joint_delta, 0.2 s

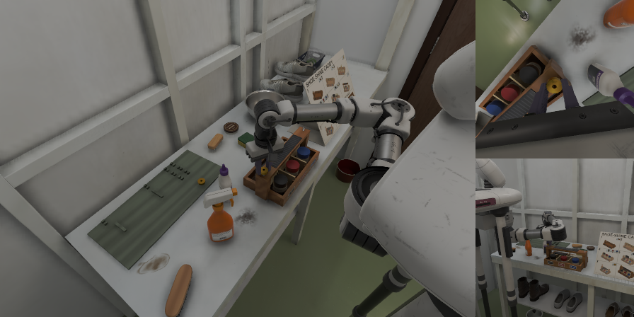R joints 75 95 -81 129 -81 94 -106, 602 -66 145, 0 0 -100, 33 94 0, 27. Torso joints 684. Base. Camera 205 398 795, 53 -47 -70, -68 -73 -3

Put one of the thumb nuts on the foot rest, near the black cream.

R499498497503497498503473 B500500500
